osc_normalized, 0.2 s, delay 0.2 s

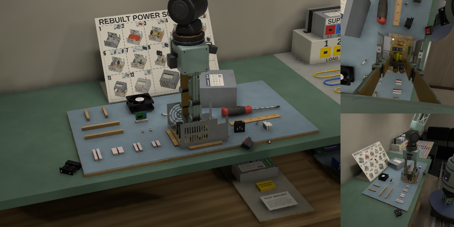R 599 157 75, -1 0 -100, -89 46 0, 55. Base. Camera -385 1157 816, 65 -61 -46, -69 -72 -3

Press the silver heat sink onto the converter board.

[0.000, 0.000, -0.036, 0.000, 0.000, 0.000, 0.47, 0.000, 0.000, 0.000]
